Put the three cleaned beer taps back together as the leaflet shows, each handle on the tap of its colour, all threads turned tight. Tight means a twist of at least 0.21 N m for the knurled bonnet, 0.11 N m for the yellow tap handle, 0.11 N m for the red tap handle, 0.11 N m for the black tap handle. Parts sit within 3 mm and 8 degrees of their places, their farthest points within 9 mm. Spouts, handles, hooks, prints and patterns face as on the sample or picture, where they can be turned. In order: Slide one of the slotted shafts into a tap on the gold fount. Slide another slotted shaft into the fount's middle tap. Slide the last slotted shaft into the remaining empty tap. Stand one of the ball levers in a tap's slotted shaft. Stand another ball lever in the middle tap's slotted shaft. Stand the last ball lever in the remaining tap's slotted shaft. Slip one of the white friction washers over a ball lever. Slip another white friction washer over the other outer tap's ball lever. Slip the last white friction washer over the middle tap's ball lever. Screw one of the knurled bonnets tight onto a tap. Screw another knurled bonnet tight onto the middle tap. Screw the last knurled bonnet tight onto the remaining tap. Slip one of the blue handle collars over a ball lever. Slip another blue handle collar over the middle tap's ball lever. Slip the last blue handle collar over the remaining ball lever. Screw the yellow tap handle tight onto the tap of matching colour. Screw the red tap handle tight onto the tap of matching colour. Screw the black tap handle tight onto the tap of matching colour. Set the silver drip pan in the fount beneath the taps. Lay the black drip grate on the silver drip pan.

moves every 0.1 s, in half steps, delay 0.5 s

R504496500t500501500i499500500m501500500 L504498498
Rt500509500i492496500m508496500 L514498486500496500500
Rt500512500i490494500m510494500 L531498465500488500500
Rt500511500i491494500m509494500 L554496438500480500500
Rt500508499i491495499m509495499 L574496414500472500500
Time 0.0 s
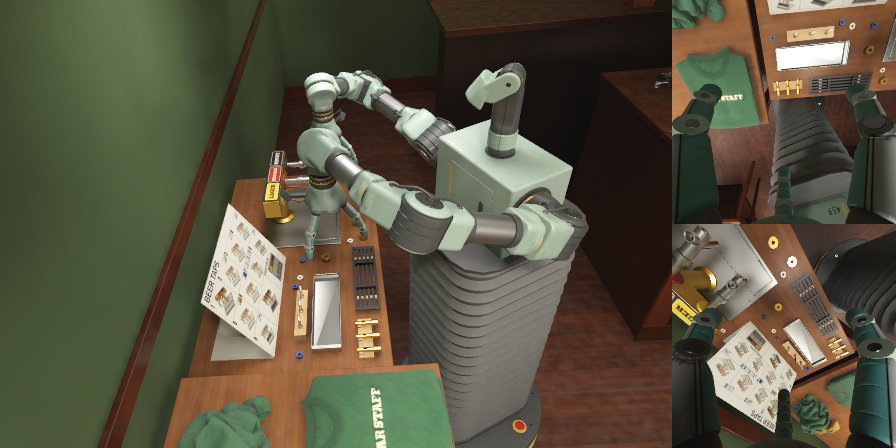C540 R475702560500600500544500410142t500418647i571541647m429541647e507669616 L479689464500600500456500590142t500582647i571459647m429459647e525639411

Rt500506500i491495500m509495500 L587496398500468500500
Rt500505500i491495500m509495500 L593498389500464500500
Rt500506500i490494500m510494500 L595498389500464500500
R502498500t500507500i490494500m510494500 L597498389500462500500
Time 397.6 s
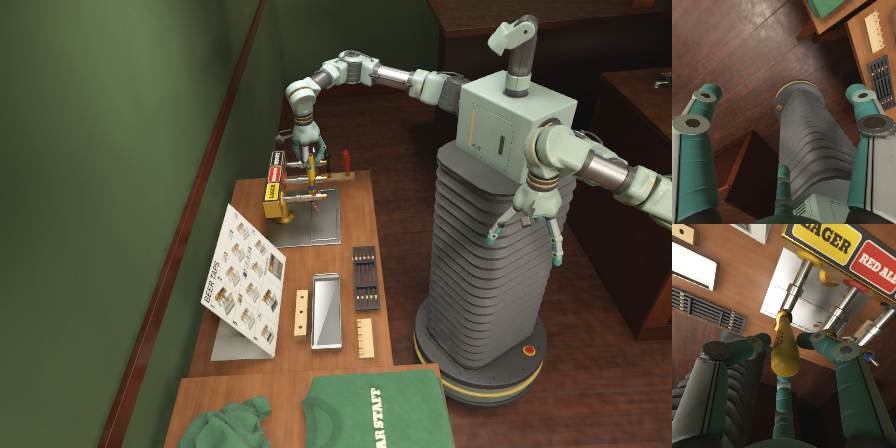C540 R458719589500600500497500600035t500474647i522512647m478513647e498663647 L591688449500600500400500503142t500582647i571459647m429459647e654656431

R502498502500424500500
hold
hold
Rt500505500i495497500m505497500
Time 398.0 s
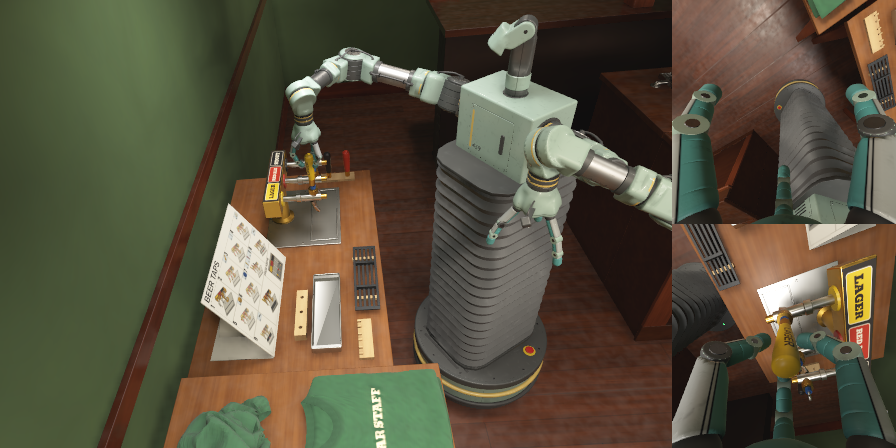C540 R458719589500600500419500558035t500474647i522512647m478513647e498660648 L591688449500600500400500503142t500582647i571459647m429459647e654656431

hold
Rt500505500i495497500m505497500
Rt500505500m501499499
Rt500502499i495498498m505498498
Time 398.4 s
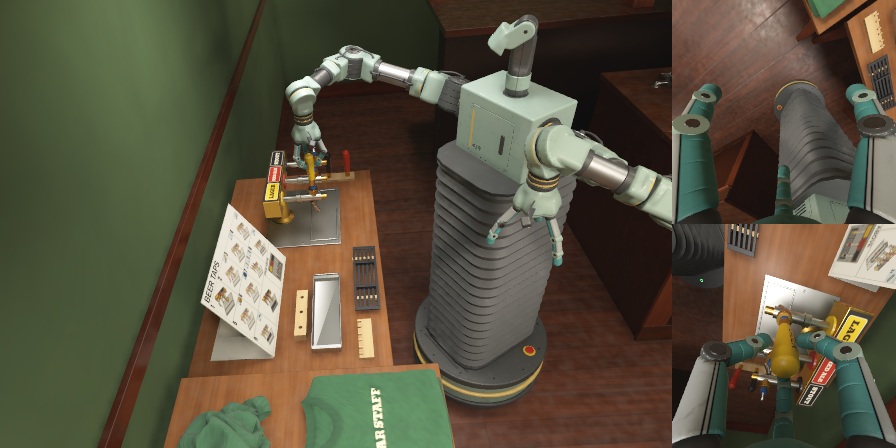C540 R458719589500600500402500521035t500474647i522512647m478513647e498660648 L591688449500600500400500503142t500582647i571459647m429459647e654656431

Rt500507497i489494495m511494495
Rt500511494i483490490m517490491
Rt500512494i482490490m518490490
R502496500500506500500
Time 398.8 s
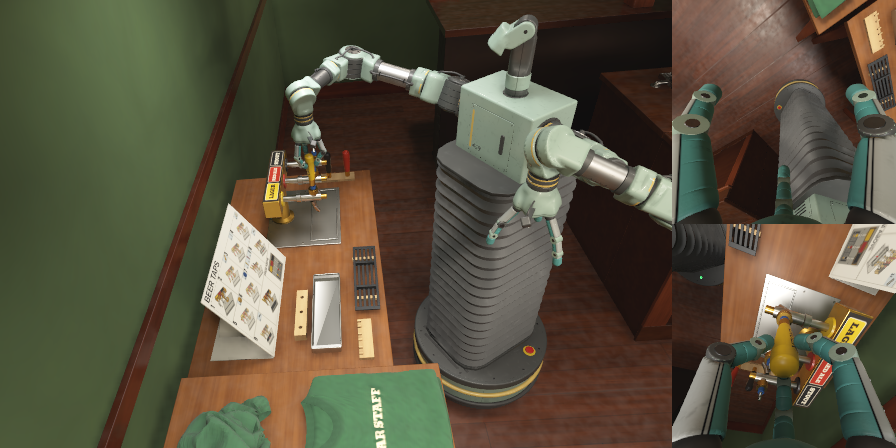C540 R458719589500600500402500520027t500479647i519510647m481511647e498660648 L591688449500600500400500503142t500582647i571459647m429459647e654656431

R504496500500536500500i483491491m517491491
R504496500500570500500
R502496500500604500500
R502496502500626500500
R502496502500640500500
R502496502500646500500
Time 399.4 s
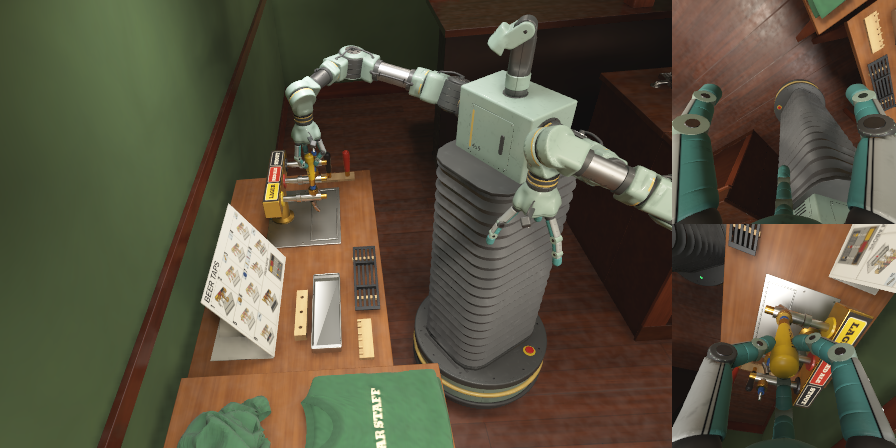C540 R458719589500600500402500520024t500481646i517509646m482510646e498660648 L591688449500600500400500503142t500582647i571459647m429459647e654656431

R504498500500648500500
R504496502500648500500
R504496500500648500500
R502496502500648500500
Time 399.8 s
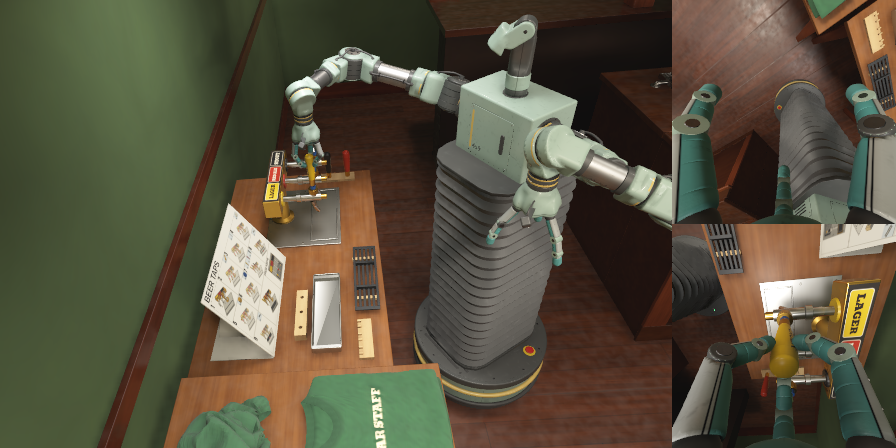C540 R458719589500600500423500563024t500481646i518509646m482510646e498661647 L591688449500600500400500503142t500582647i571459647m429459647e654656431

R502498500500648500500
R502498502500648500500i482493491m516490492
R504498500500646500500
R504496500500646500500
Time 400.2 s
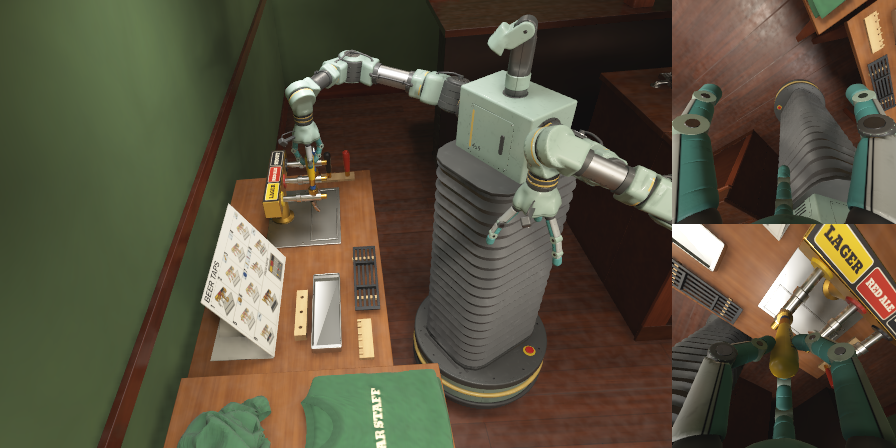C540 R458719589500600500493500600024t500481646i518509646m482510646e498663648 L591688449500600500400500503142t500582647i571459647m429459647e654656431

R504498500500648500500
R502498500500648500500
R502498500500648500500
R502496500500648498500
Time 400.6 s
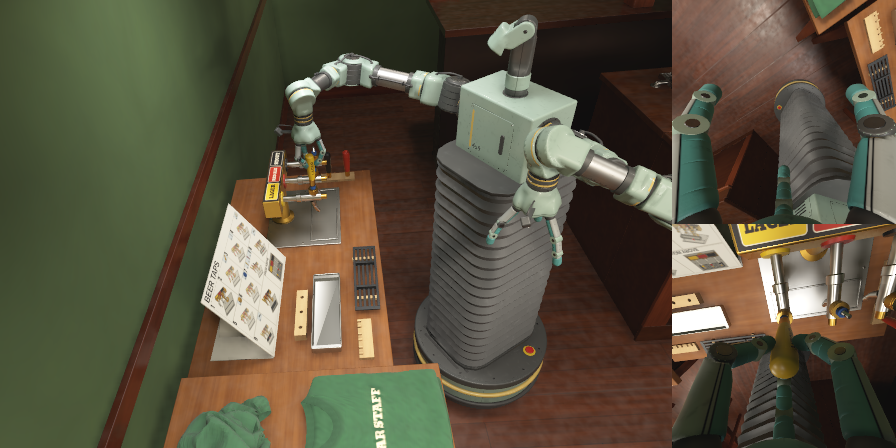C540 R458719589500600500576500565024t500481646i517509646m482510646e497667648 L591688449500600500400500503142t500582647i571459647m429459647e654656431

R502496500500648498500
R502498502500648500500
R504498502500648500500
R504498502500648500500
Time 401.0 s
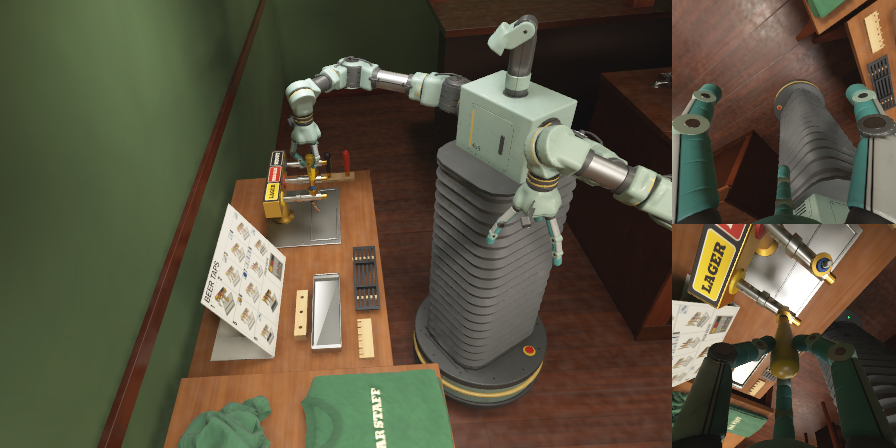C540 R458719589500600500599500489024t500481646i517510646m482510647e497670647 L591688449500600500400500503142t500582647i571459647m429459647e654656431

R504496500500648500500
R502496500500646500500
R502498500500646500500
R502498500500644500500
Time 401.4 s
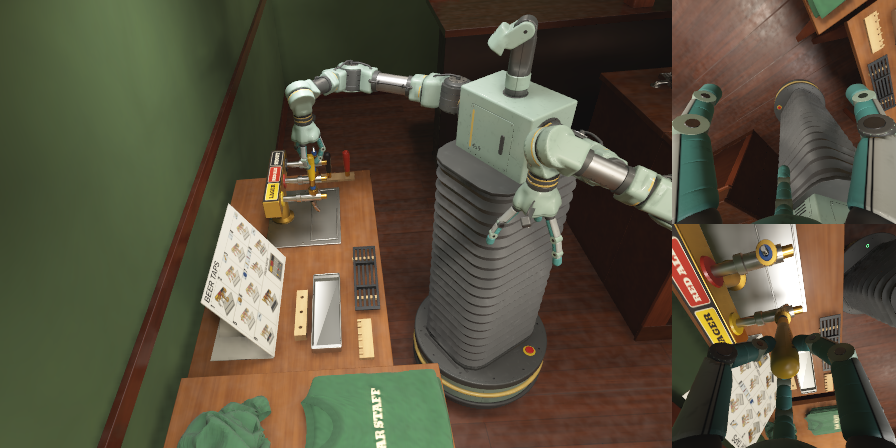C540 R458719589500600500559499420024t500481646i517510646m482510647e496673647 L591688449500600500400500503142t500582647i571459647m429459647e654656431

R502496502500634500500
R504496502500614500500
R502498502498576500500
R502496500498540500500
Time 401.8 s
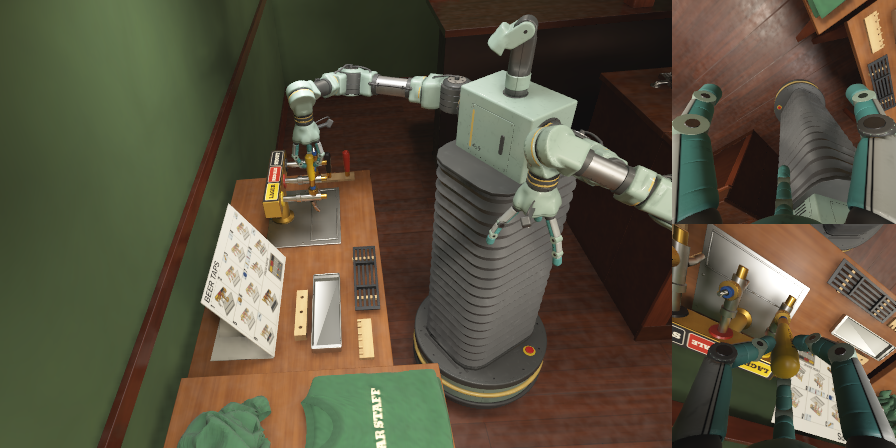C540 R458719589500600500492500400024t500481646i517510646m482510647e496676647 L591688450500600500400500503142t500582647i571459647m429459647e654656431

hold
hold
hold
hold
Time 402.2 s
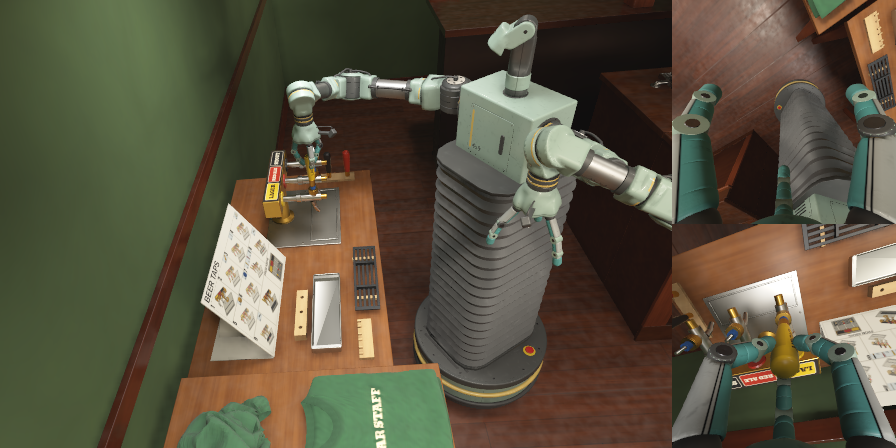C540 R458719589500600500426500433024t500481646i517510646m482510647e496680646 L591688449500600500400500503142t500582647i571459647m429459647e654656431

R504496500500500500500t500505498i492496496m508495496
Rt500499500i500500501m500500501
Rt500498500i501501500m499501500
R502498502t500497500i502502500m498501500
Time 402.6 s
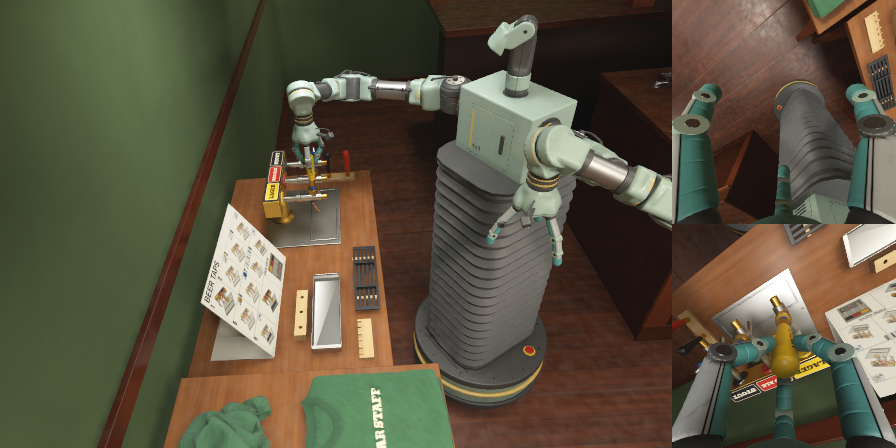C540 R458719589500600499415499447024t500481646i517510646m482510647e496681646 L591688449500600500400500503142t500582647i571459647m429459647e654656431

Rt500497499i503502499m497502499
Rt500498500
R502498502
Rt500499501i502501500
R502498502500480500500i501501500
R502498502500450500500t500498500
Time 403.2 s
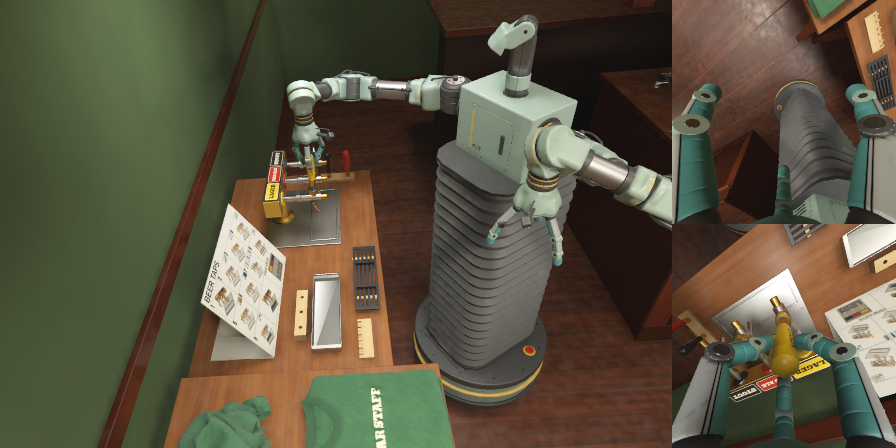C540 R458719589500600499415499447029t500478646i520511647m480511647e495681646 L591688449500600500400500503142t500582647i571459647m429459647e654656431

R502496502500412502500t500499500
R502496500500384502500t500499500
R502496500500366502500
R502498502500358500500
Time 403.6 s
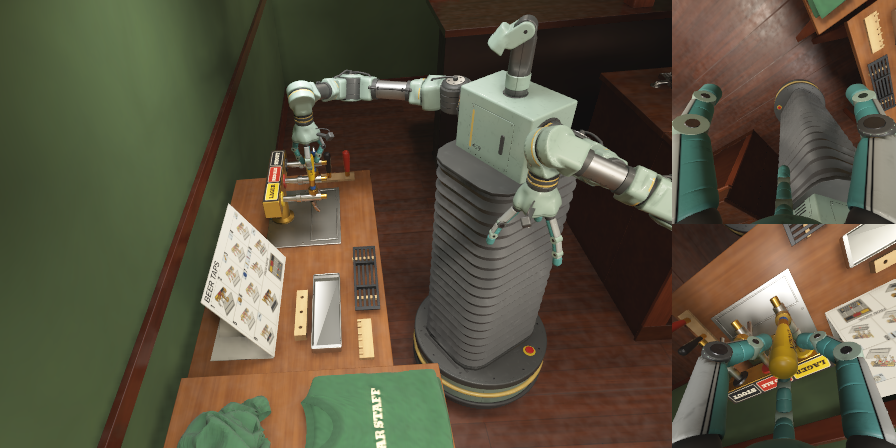C540 R458719589500600499415500447034t500476646i522512647m478513646e496681646 L591688449500600500400500503142t500582647i571459647m429459647e654656431

R502498502500356500500
R502498502500356500500
R502498502500354502500
R502496502500354502500
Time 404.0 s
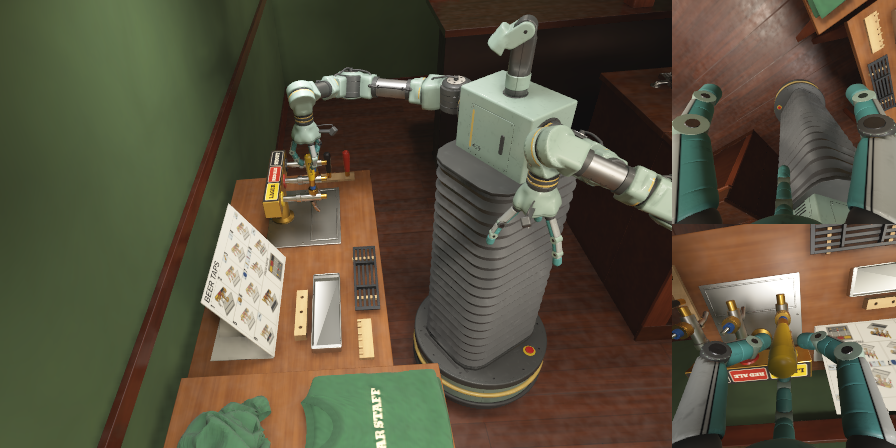C540 R458719589500600499450499414035t500474646i522513647m478513646e496679646 L591688449500600500400500503142t500582647i571459647m429459647e654656431

R504496500500354502500
R504496500500354500500
R502498500500354500500
R502498500500354502500
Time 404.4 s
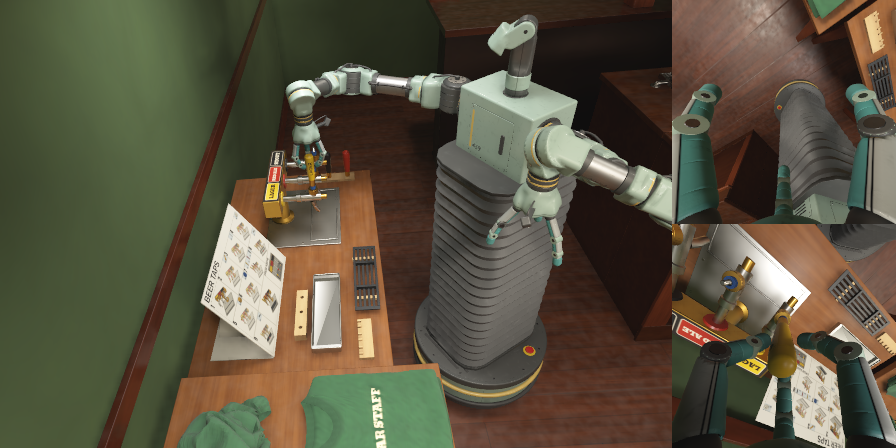C540 R458719589500600499537499407035t500474646i522513647m478513646e496674647 L591688449500600500400500503142t500582647i571459647m429459647e654656431

R502498502500354502500
R502496502500354502500
R502496502500354500500
R502498502500354500500
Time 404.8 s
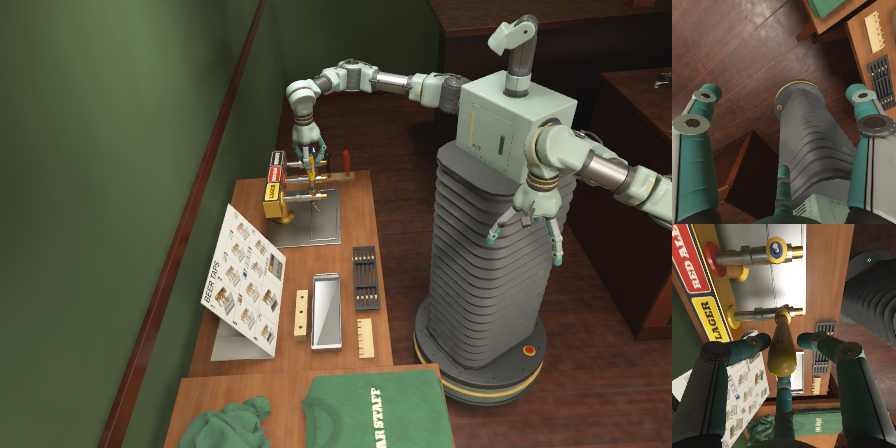C540 R458719589500600499589499454035t500474646i522513647m478513646e497671648 L591688449500600500400500503142t500582647i571459647m429459647e654656431

R502498500500354502500
R502498502500354502500
R502496500500354502500
R504496502500354500500
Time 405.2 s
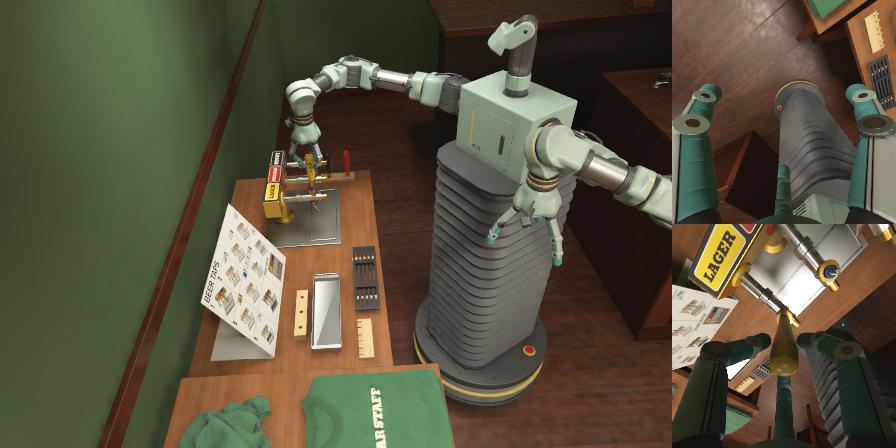C540 R458719589500600499594500533035t500474646i522513647m478513646e497668648 L591688449500600500400500503142t500582647i571459647m429459647e654656431

R502496502500354500500
R502498502500354500500
R502498502500354502500
R502498502500354502500
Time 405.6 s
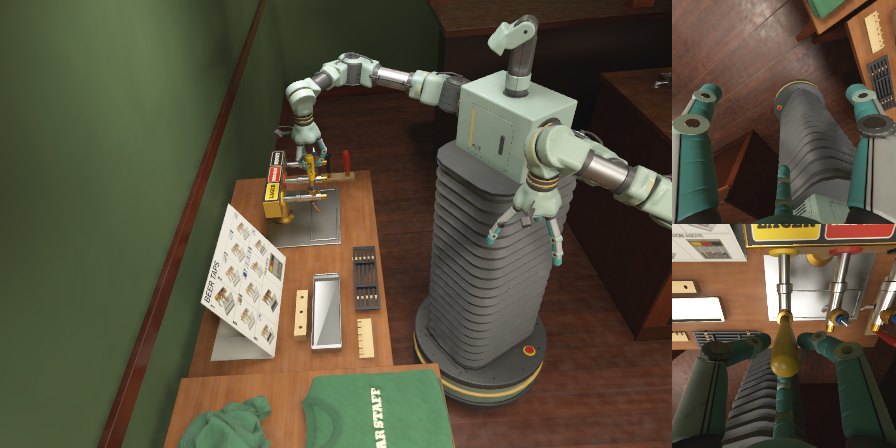C540 R458719589500600499541501591035t500474646i522513647m478513646e497665648 L591688449500600500400500503142t500582647i571459647m429459647e654656431

R502498502500364502500
R502496502500380500500
R502496500500412500500
hold
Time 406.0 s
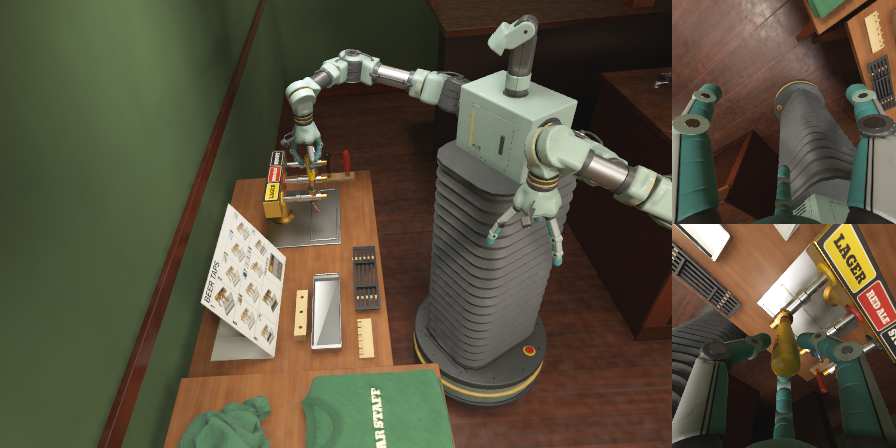C540 R458719589500600499461501592035t500474646i522513647m478513646e498663648 L591688449500600500400500503142t500582647i571459647m429459647e654656431

R502498500500478500500
hold
Rt500504500i496498500m504498500
hold
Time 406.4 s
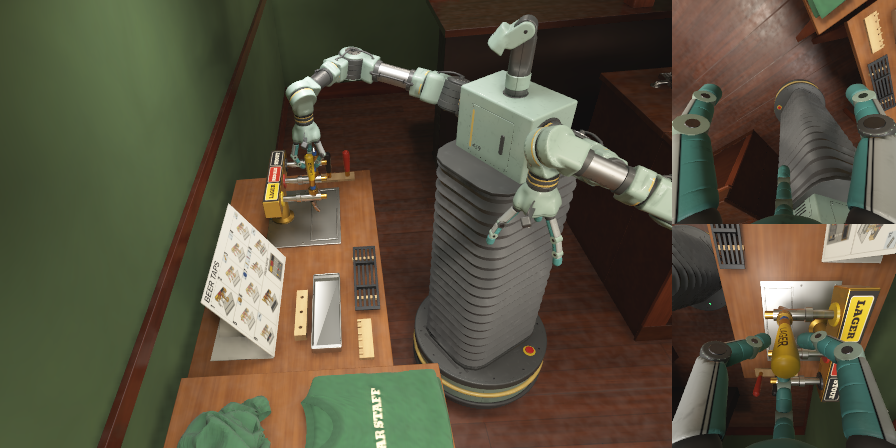C540 R458719589500600499407500537035t500474646i522513647m478513646e498660648 L591688449500600500400500503142t500582647i571459647m429459647e654656431

Rt500504500i496498500m504498500
Rt500504500i496497500m504497500
Rt500504500i496497500m500499500
Rt500501500i498499499m502499499
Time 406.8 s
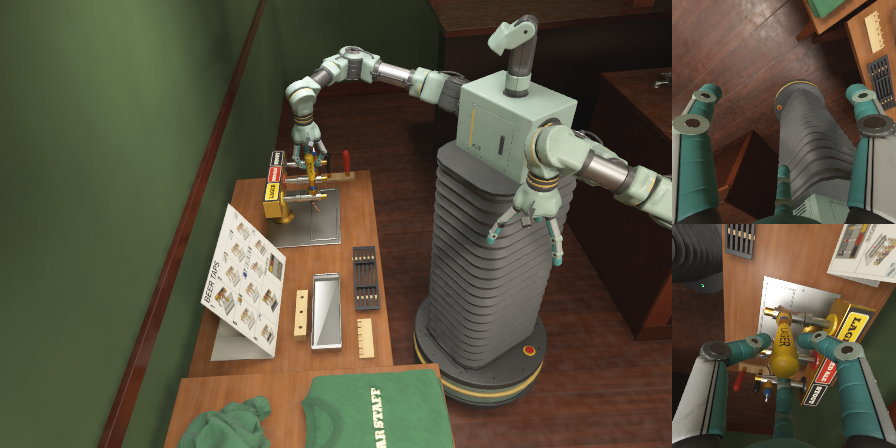C540 R458719589500600499404500528035t500474646i522513647m478513646e498660648 L591688449500600500400500503142t500582647i571459647m429459647e654656431

Rt500505497i492496496m509495496
Rt500510495i487492492m515492492
R502498502500520500500t500509496i489493494m512493494
R502498502500552500500
R504496502500588500500i489494495
R504496502500618500500i488494495
R502496502500634500500i488494494
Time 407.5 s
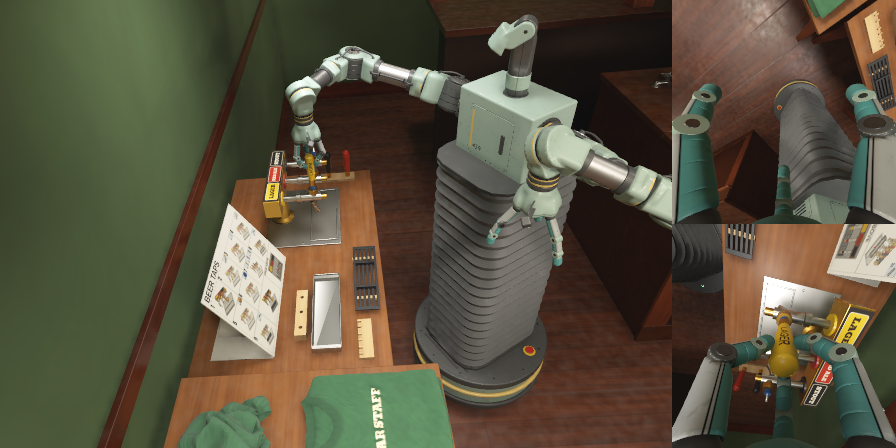C540 R458719589500600499404500528026t500479647i518511647m481511647e498660648 L591688449500600500400500503142t500582647i571459647m429459647e654656431

R502498502500642500500
R502498500500646500500
R502496500500646500500t500510496i487494494m512493494
R504496500498648500500t500511495i485493493m514492493
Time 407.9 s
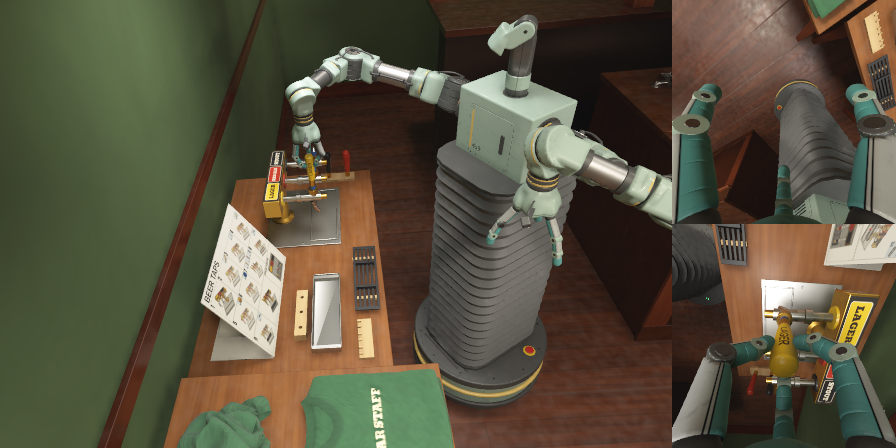C540 R458719589500600499413500549024t500480646i518510646m483510646e498661648 L591688449500600500400500503142t500582647i571459647m429459647e654656431

R502496502498648500500t500512495i484492492m515491492
R504498502500648498500
R502498502500646498500
R504498500500646498500
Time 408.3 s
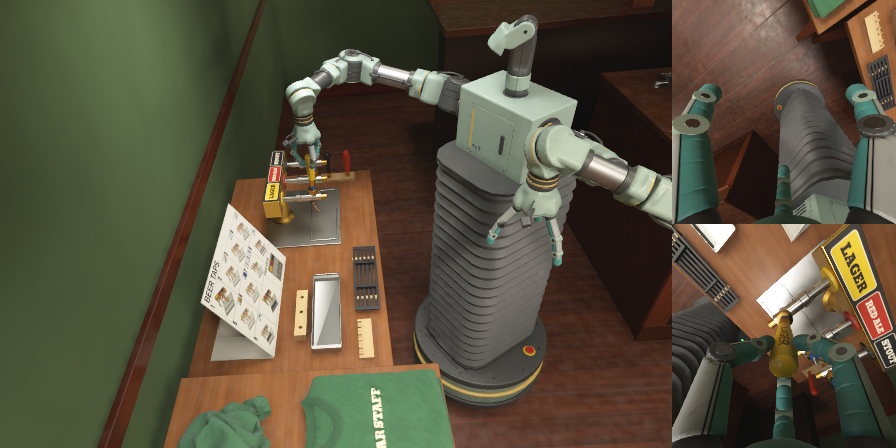C540 R458719589500600500471500596024t500480646i518510646m483510646e498663648 L591688449500600500400500503142t500582647i571459647m429459647e654656431

R502496500500646500500
R504496500500646500500
R502498500500646500500
R504498500500648498500
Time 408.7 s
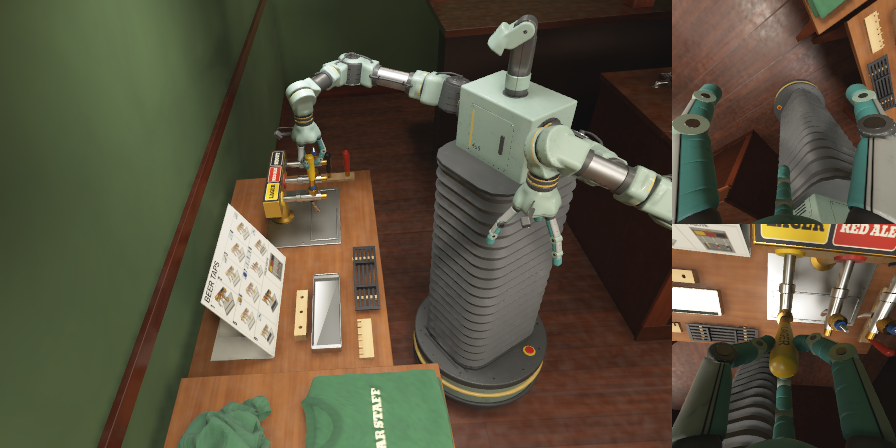C540 R458719589500600499550501587024t500480646i518510646m483510646e497666648 L591688449500600500400500503142t500582647i571459647m429459647e654656431

R502498500500648498500
R502496500500648498500
R502498500500646500500
R504496500500644500500
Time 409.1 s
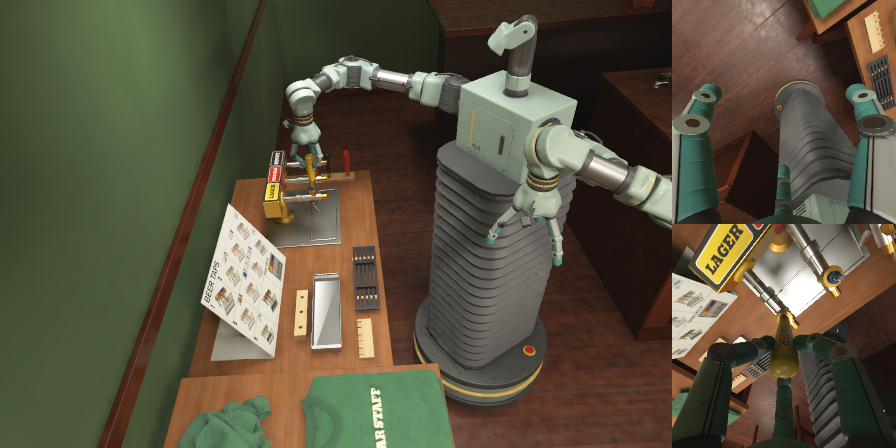C540 R458719589500600499597500523024t500480646i518510646m483510646e497669648 L591688449500600500400500503142t500582647i571459647m429459647e654656431

R504498500500640500500
R504498502498622500500
R502496502498596500500
R502496502498574500500
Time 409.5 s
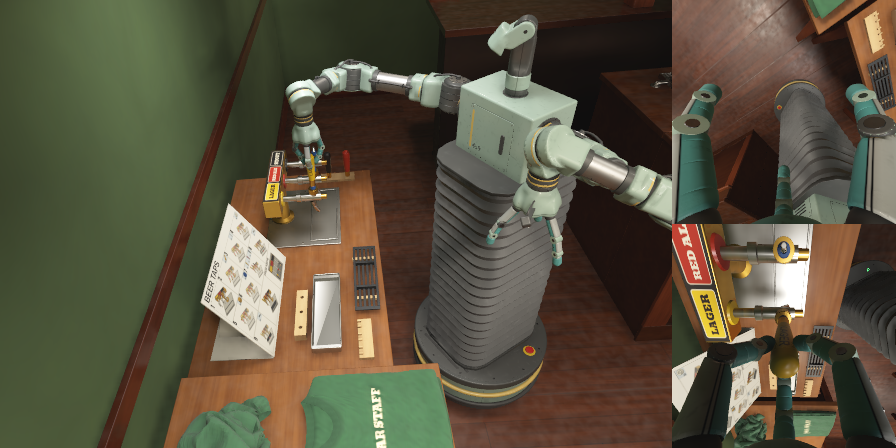C540 R458719589500600500583500444024t500480646i518510646m483510646e496672647 L591688450500600500400500503142t500582647i571459647m429459647e654656431

R502496500500562500500
R502498500500556500500
R502496500500554500500
R502496500500554500500
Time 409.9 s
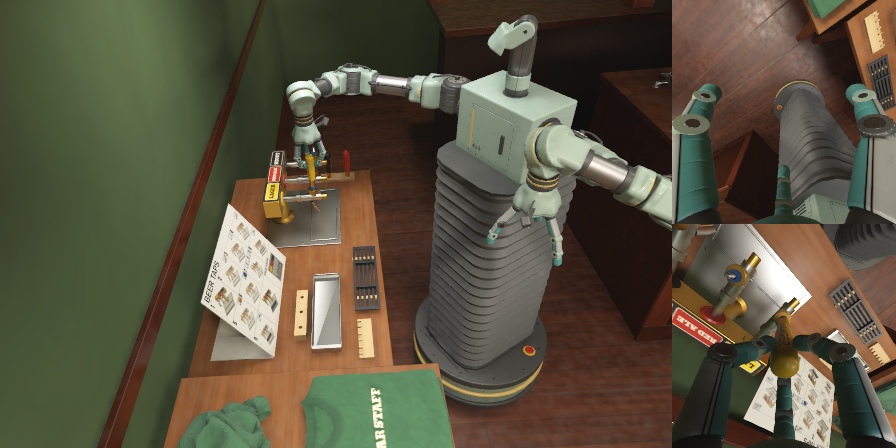C540 R458719589500600500520500402024t500480646i518510646m483510646e496675647 L591688449500600500400500503142t500582647i571459647m429459647e654656431

R502496500498556500500i483493492m515490492
R502498502498556500500
R502496502500556500500
R504496502500554500500m513489493
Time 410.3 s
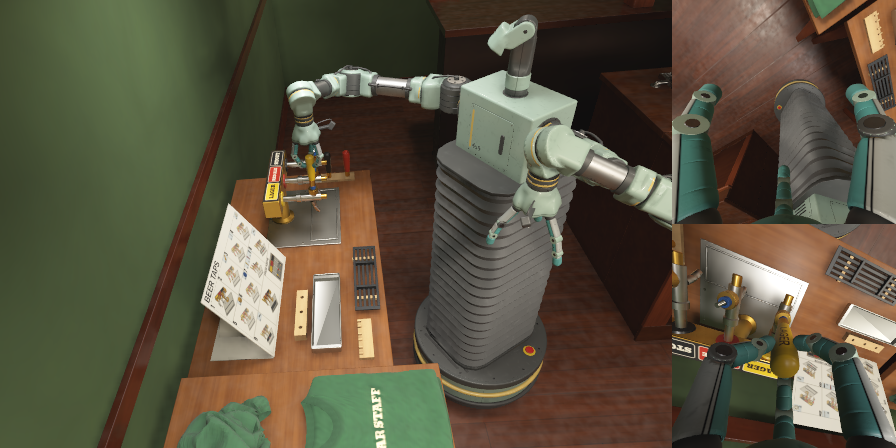C540 R458719589500600499481499402024t500480646i518510646m483510646e496677647 L591688450500600500400500503142t500582647i571459647m429459647e654656431

R502498500500554500500i481495492
R504498500500548500500
R502496500500538500500i480496491m511487493
R502496500500528500500
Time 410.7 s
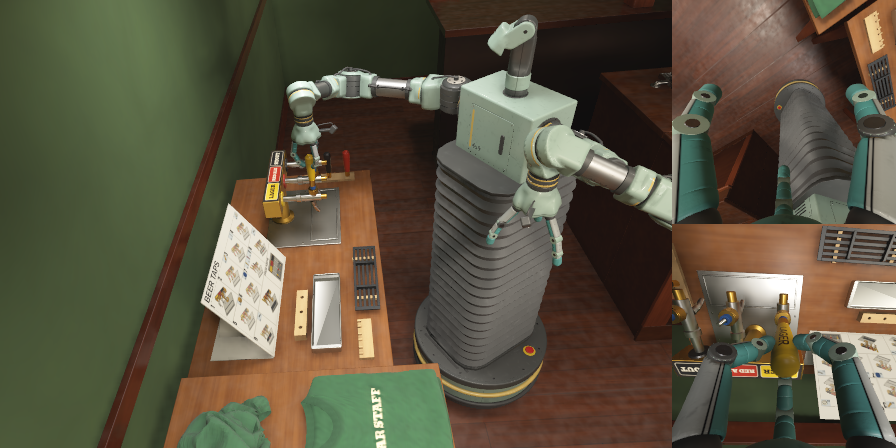C540 R458719589500600499452499412024t500480646i519509646m484511646e496678646 L591688449500600500400500503142t500582647i571459647m429459647e654656431

R502498500500522500500i480498491m511485492
R502498500500520500500
R504496502500520500500
R502498502500494500500i479500491m510484492
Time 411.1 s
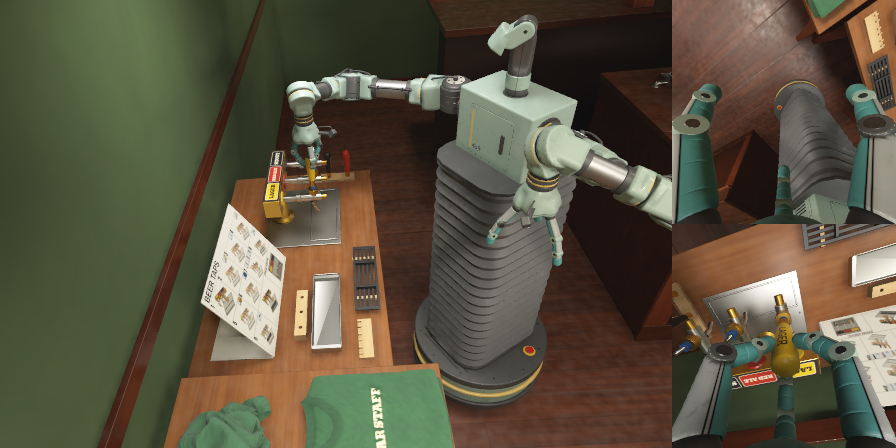C540 R458719589500600499429500430024t500481646i519508646m485513646e496680646 L591688449500600500400500503142t500582647i571459647m429459647e654656431

hold
R502496500m509482492
hold
Ri480501492
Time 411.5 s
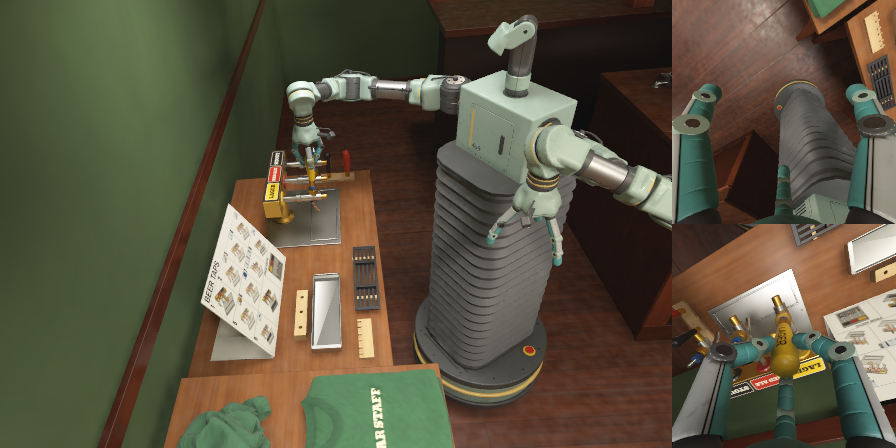C540 R458719589500600500420500441024t500481646i519507646m485513646e495680645 L591688449500600500400500503142t500582647i571459647m429459647e654656431

hold
R502498500500488500500
R502498500500460500500
R502498500500436500500
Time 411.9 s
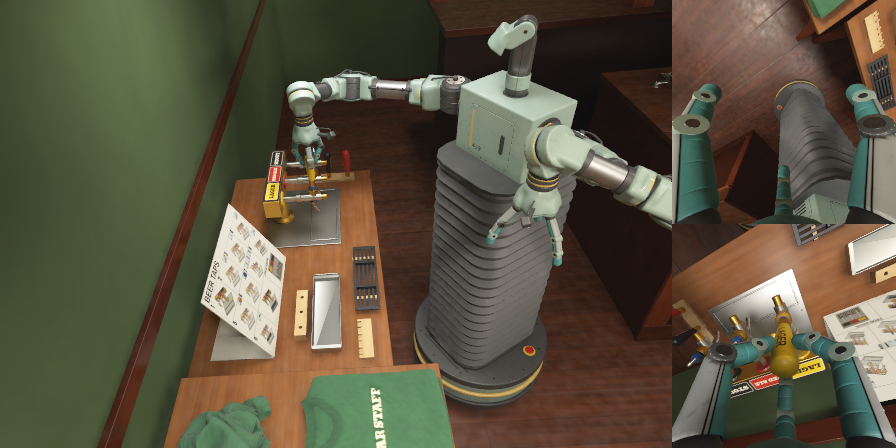C540 R458719589500600500421500438024t500481646i518508646m484512646e496680646 L591688449500600500400500503142t500582647i571459647m429459647e654656431

R502496502500422500500
R502496502500430500500
Ri487497494m517488491
R502496502498478500500t500506497i495497497m510495496
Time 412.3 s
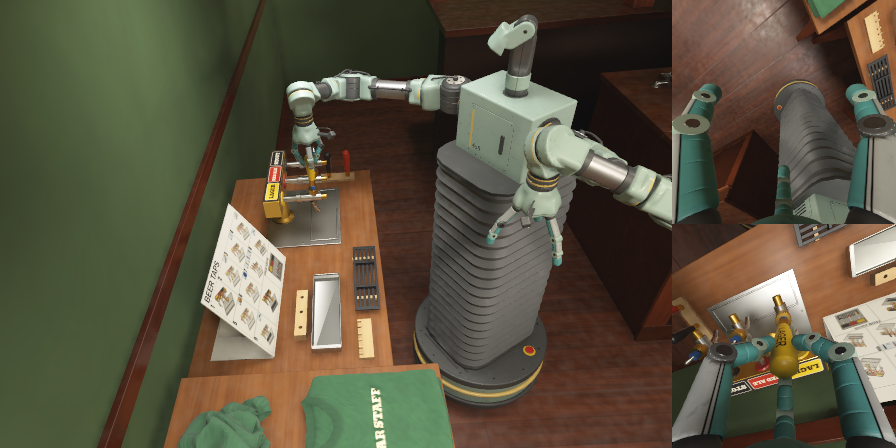C540 R458719589500600500426500432024t500481646i517509646m482511646e495680646 L591688450500600500400500503142t500582647i571459647m429459647e654656431

Rt500499500i502498500m502502500
Rt500498500i504499500m501502500
R504498500500500500500t500497500i504500500m499502500
Rt500497500i503501500m498502500
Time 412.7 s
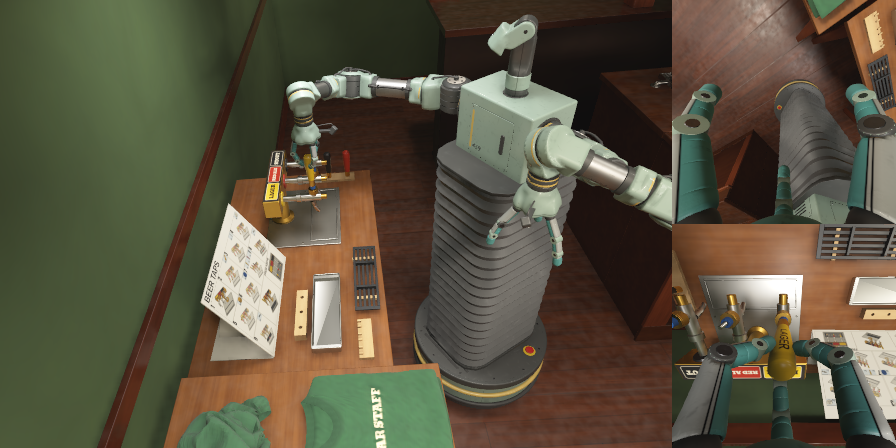C540 R458719589500600500455500411025t500481646i511513645m476506647e496678646 L591688449500600500400500503142t500582647i571459647m429459647e654656431

R502498500
Rt500498500i504501501m500501500
Ri505500501m502502499
Rt500499500i505500501
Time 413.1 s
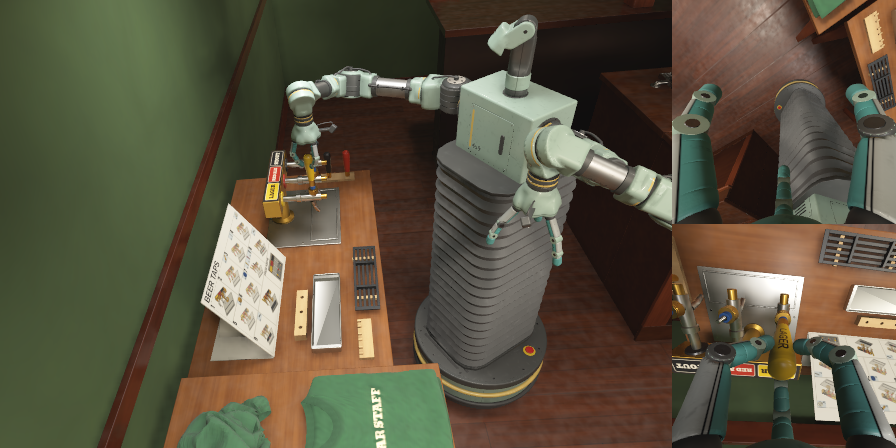C540 R458719589500600499460499408028t500478646i514513645m476509647e496678646 L591688449500600500400500503142t500582647i571459647m429459647e654656431

hold
Rt500499500m501501500
hold
Ri501500500
hold
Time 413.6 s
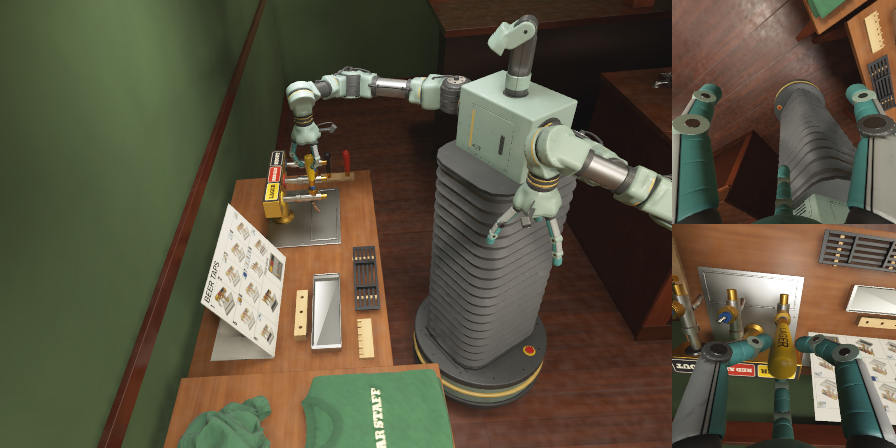C540 R458719589500600500460500408034t500475646i519514646m475511647e496678646 L591688449500600500400500503142t500582647i571459647m429459647e654656431

hold
hold
R502498502
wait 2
R502474502
R502450502t500496500i503501500m497502500
R504426504500496500500
R506422510500490500500i503501500e502442496
R511432530500476500500
R515448552500464500500
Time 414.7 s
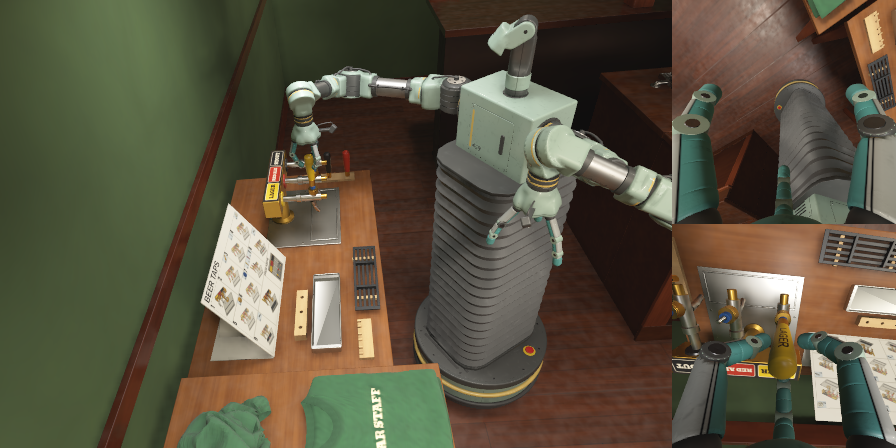C540 R458719589500600500460500408036t500474646i522513646m477513646e496677646 L591688449500600500400500503142t500582647i571459647m429459647e654656431

R522470571500456500500
R524486581500450500500
R526502585500450500500
R526510585500448500500
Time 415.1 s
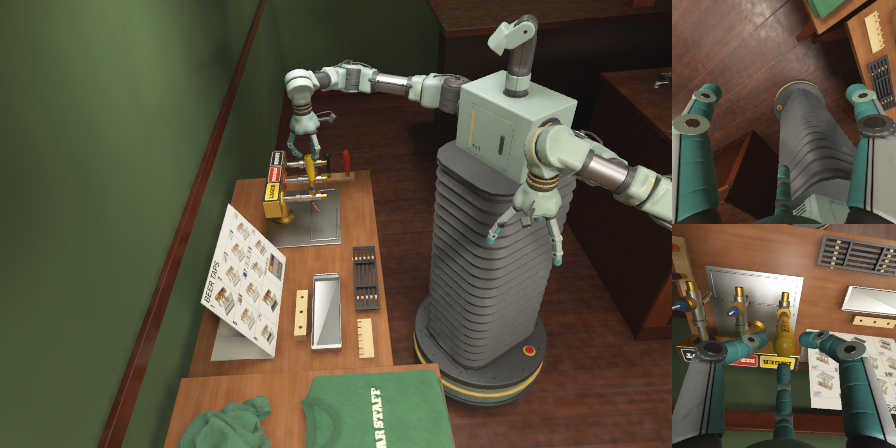C540 R458709590500600500463500407042t500471646i525514646m475514646e496672646 L591688449500600500400500503142t500582647i571459647m429459647e654656431

R526518583500448500500
R526524581500448500500
R526528579500450500500
R526532579500450500500
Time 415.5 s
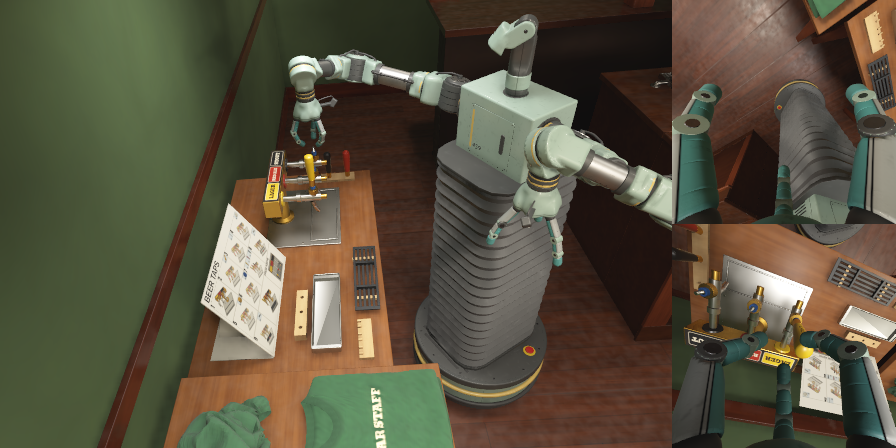C540 R461704601500600500486500401043t500470646i525515646m474514646e500667654 L591688449500600500400500503142t500582647i571459647m429459647e654656430

R528534577500448500500
R528538575500448500500
R528540575500448500500
R526542573500448500500
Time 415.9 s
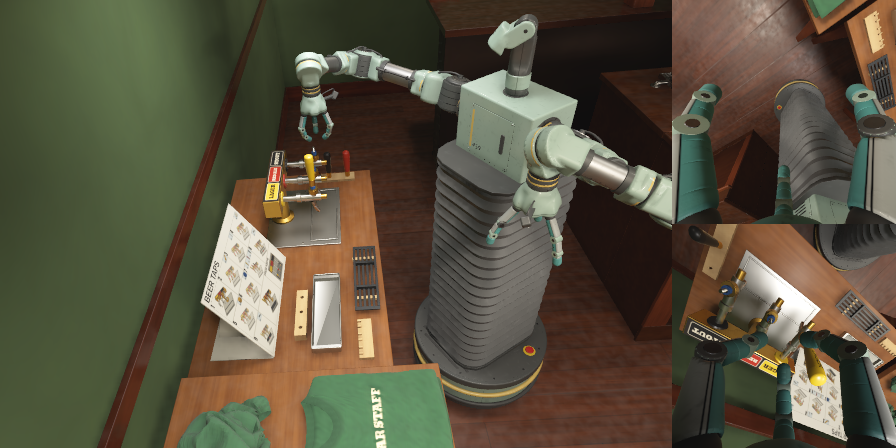C540 R464707614500600499515499401043t500470646i525515646m474514646e507668665 L591688450500600500400500503142t500582647i571459647m429459647e654656430

R526544573500448500500
R526544571500450500500
R526546569500450500500
R526548569500450500500
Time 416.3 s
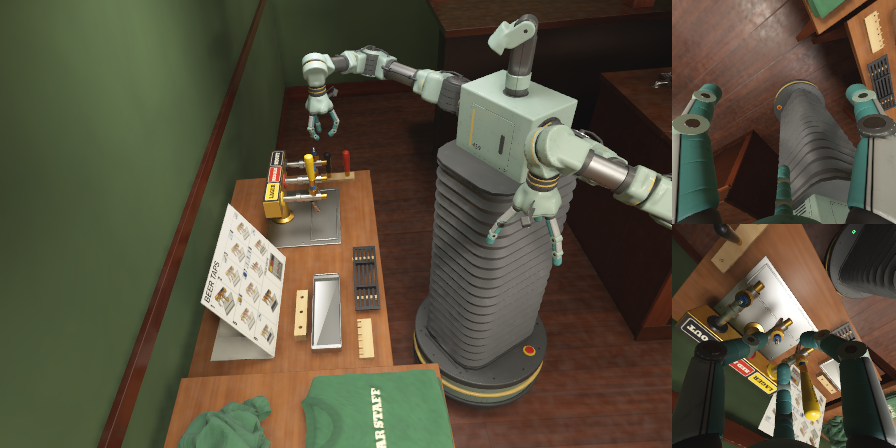C540 R468713627500600499543499410043t500470646i525515646m474514646e515672675 L591688450500600500400500503142t500582647i571459647m429459647e654656430

R526550569500448500500
R526550567500448502500
R526552565500448502500
R526552565502448500500
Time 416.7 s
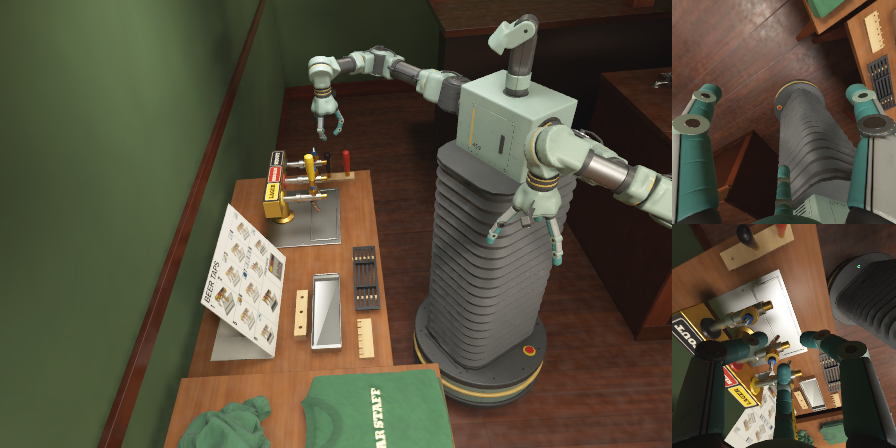C540 R472722640500600499570499428043t500470646i525515646m474514646e526676684 L591688450500600500400500503142t500582647i571459647m429459647e653656430

R524552565502448500500
R524554563500450500500
R524556563500450500500e545512519
R524556563500450500500
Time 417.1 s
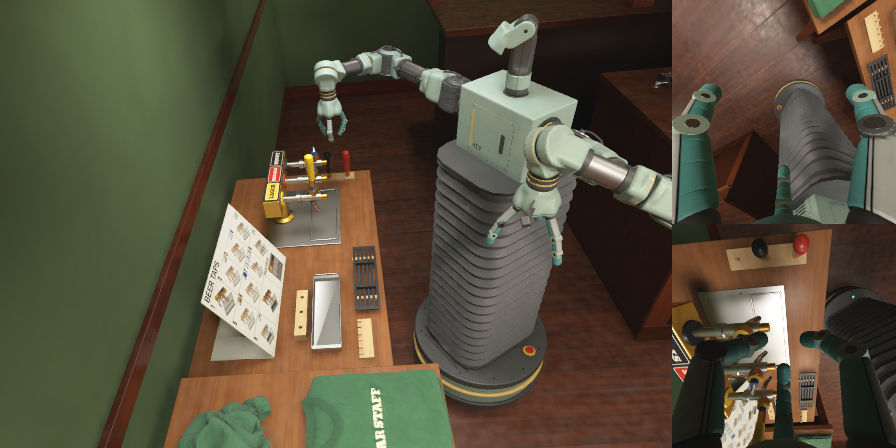C540 R475730650500600499585499448043t500470646i525515646m474514646e532678689 L591688450500600500400500503142t500582647i571459647m429459647e653656430

R524558561500448502500
R524558559500448502500
R524560557500448502500
R524560555500450500500
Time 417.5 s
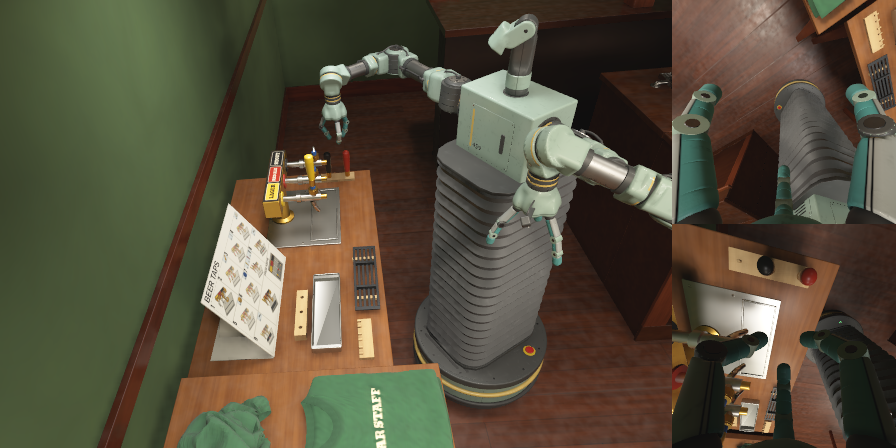C540 R479739660501600500597499475043t500470646i525515646m474514646e540679693 L591688450500600500400500503142t500582647i571459647m429459647e653656430

R521556549500454500500
R519550543500460500500e514510504
R515538532500470500500e506510502
R511528520500478502500
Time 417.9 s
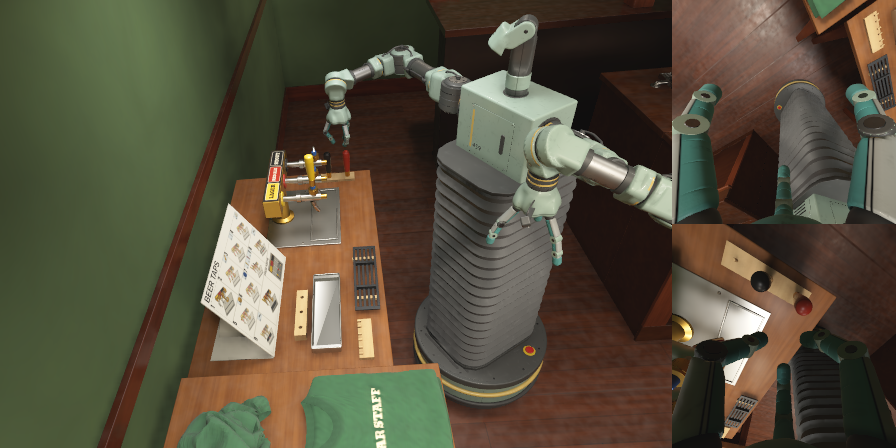C540 R482749670500600500600500503043t500470646i525515646m474514646e547681696 L591688450500600500400500503142t500582647i571459647m429459647e653656430

R506516510
hold
R502500502500498500500
hold
